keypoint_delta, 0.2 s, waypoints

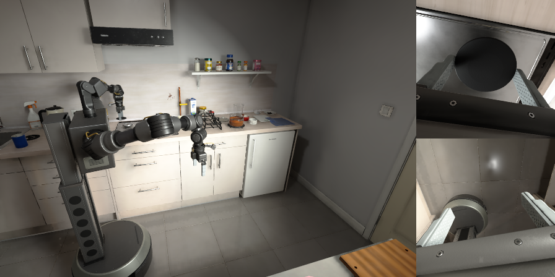R -45 621 991, 0 100 0, 44 0 -90, 110. L -852 605 1892, -1 100 -1, -21 0 98, 95. Base. Camera 1618, 0 40 92, 100 -1 0

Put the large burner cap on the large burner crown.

R500500499500500501500501501 L541504515521499495481500509 B500500500
